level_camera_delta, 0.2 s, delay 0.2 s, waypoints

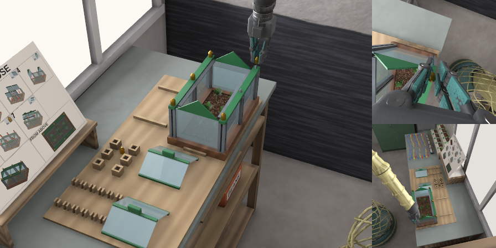R 240 978 1502, 0 100 0, 91 0 -43, 15. Camera 1188, 0 65 76, 100 1 0

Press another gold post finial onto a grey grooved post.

R499503500500500500486
